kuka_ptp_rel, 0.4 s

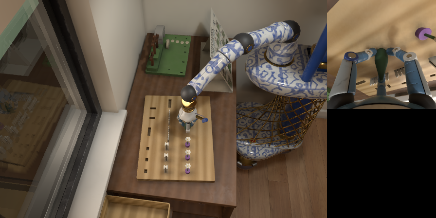R joints -41 69 6 48 -6 63 10, 519 434 49, 0 0 -100, 82 58 0, 28, tips 0 -22 147, 19 11 147, -19 11 147. Torso joints 548. Base. Camera 482 1279 1299, 11 -60 -79, -99 -13 -4

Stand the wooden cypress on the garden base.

PTP_REL {A1 0.01, A2 -0.59, A3 0.03, A4 0.14, A5 0.03, A6 0.44, A7 0.00}
GRIP(12.3)
SET_thumb({thumb_x 0.0, thumb_y 3.5, thumb_z -1.7})
SET_index({index_x -5.1, index_y -3.0, index_z -2.0})
SET_middle({middle_x 5.5, middle_y -3.3, middle_z -1.7})
